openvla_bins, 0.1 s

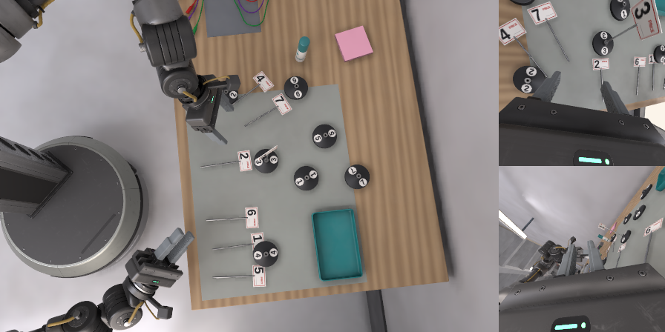R -138 147 888, 65 -75 -15, 56 34 75, 22. L -57 -97 989, 39 38 83, -16 92 -35, 76. Camera 1037, 0 -15 -99

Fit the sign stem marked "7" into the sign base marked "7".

128 128 128 128 128 128 51 132 125 129 130 118 119 176
